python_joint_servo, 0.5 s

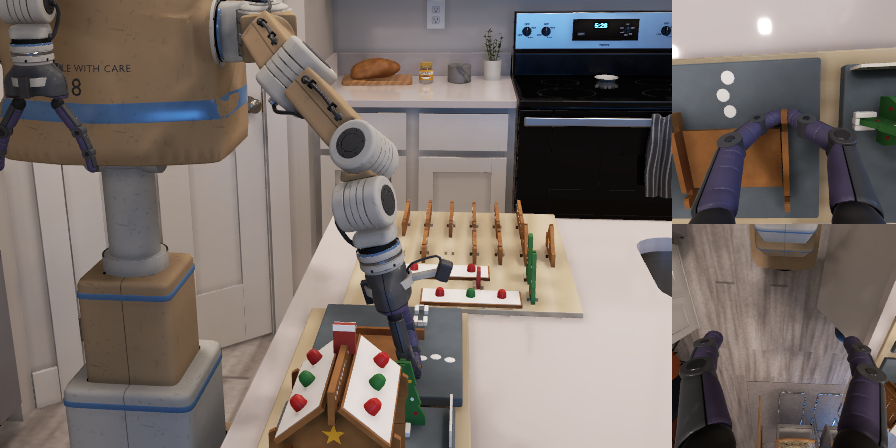R joints 127 -13 -105 79 -73 39 93, 347 7 291, 0 0 -100, 0 100 0, 126, tips 0 -74 146, 0 74 147. L joints 87 16 135 36 39 39 15, 482 566 50, -2 28 -96, 100 0 -2, 2, tips 0 10 146, 0 -9 147. Torso joints 650. Base. Camera 1588 616 604, -94 -13 -30, -13 99 -2
right.servo_j([2.210, -0.222, -1.839, 1.380, -1.279, 0.684, 1.619])
right.gripper.move(0.126)
right.move_thumb(0.000, -0.074, 0.146)
right.move_index(0.000, 0.074, 0.147)
left.servo_j([1.514, 0.283, 2.365, 0.637, 0.676, 0.672, 0.269])
left.gripper.move(0.002)
left.move_thumb(0.000, 0.010, 0.146)
left.move_index(0.000, -0.009, 0.147)
torso.move(0.650)
base.move(0.000, 0.000, 0.000)

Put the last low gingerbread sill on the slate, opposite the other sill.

left.servo_j([1.501, 0.283, 2.367, 0.634, 0.670, 0.662, 0.270])
left.gripper.move(0.000)
left.move_thumb(0.000, 0.002, 0.142)
left.move_index(0.000, 0.004, 0.141)
